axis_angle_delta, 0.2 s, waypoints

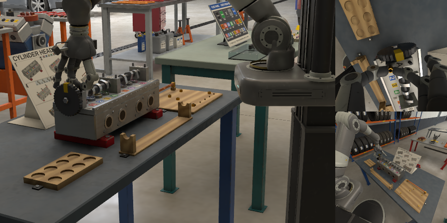R 668 -1 202, 4 -4 -100, 73 -68 5, 8, tips 0 -18 157, 30 95 176, 0 13 159, -30 107 171. Base. Camera 327 1646 614, 3 -96 -29, -100 -3 -1

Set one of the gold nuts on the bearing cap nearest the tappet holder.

position: 0.1 -0.1 -0.5; rotation: 0.00 0.00 -1.00 4.2; gripper: 0.0; thumb: 0.0 0.4 -0.2; middle: 0.0 -0.6 -0.3; ring: 0.0 0.0 0.0
base: 0.0 0.0 0.0
